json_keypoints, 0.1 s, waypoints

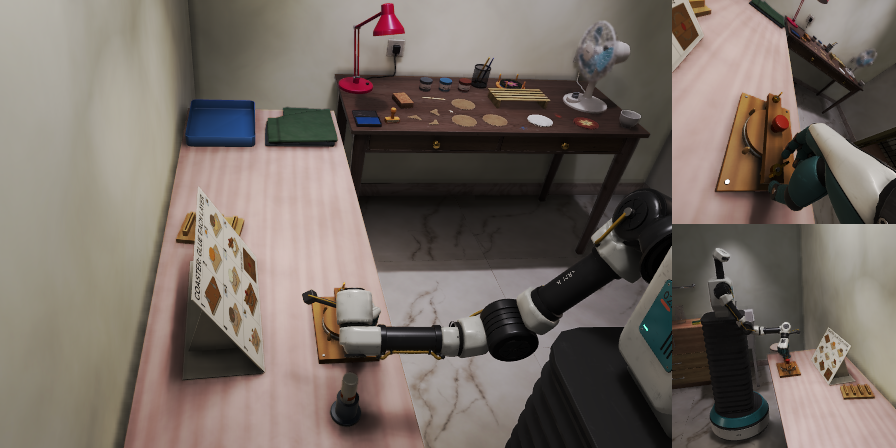R 448 -380 77, 1 1 -100, -37 -93 -1, 23, tips 16 21 124, 15 74 125, 6 44 74, -10 40 66, -22 40 59. Base. Camera 633 494 1079, -11 -79 -61, -99 8 8
{"arm": {"points": [446.8, -381.4, 197.3, 455.4, -360.6, 77.5, 439.8, -400.2, 77.1], "thumb": [15.7, 21.3, 124.1], "index": [14.5, 73.7, 125.1], "middle": [6.4, 43.9, 74.0], "ring": [-9.8, 40.0, 66.1], "little": [-21.8, 39.5, 59.3]}, "base": [0.0, 0.0, 0.000]}

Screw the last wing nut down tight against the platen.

{"arm": {"points": [446.5, -382.4, 215.5, 454.6, -361.7, 95.7, 440.4, -401.2, 95.3], "thumb": [15.5, 21.6, 124.1], "index": [14.4, 72.9, 125.0], "middle": [6.3, 44.1, 73.4], "ring": [-9.8, 40.0, 66.3], "little": [-21.6, 39.5, 59.3]}, "base": [0.5, 0.4, 0.000]}
